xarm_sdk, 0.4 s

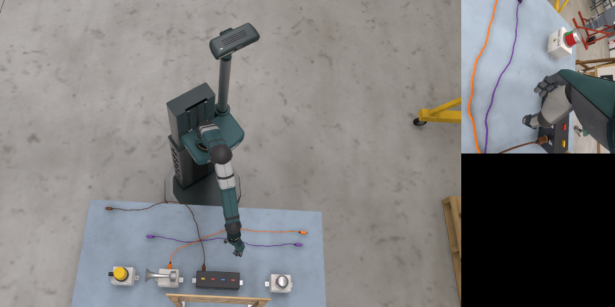R 581 -194 960, -26 -34 -90, 90 25 -35, 57, tips 15 11 124, 24 82 125, 6 83 125. Base. Camera 878 -536 3116, -31 27 -91, 56 83 5
arm.set_servo_cartesian([580.9, -193.8, 960.5, -158.7, 13.8, 111.1])
arm.set_gripper_position(501)
arm.move_thumb(15.0, 10.9, 124.2)
arm.move_index(23.8, 82.2, 125.5)
arm.move_middle(6.4, 82.7, 125.1)
base.move(0.0, 0.0, 0.0)

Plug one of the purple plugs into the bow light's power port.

arm.set_servo_cartesian([630.8, -103.9, 951.3, -163.7, 9.6, 103.6])
arm.set_gripper_position(505)
arm.move_thumb(15.3, 10.5, 124.2)
arm.move_index(23.7, 82.2, 125.5)
arm.move_middle(6.4, 82.8, 125.0)
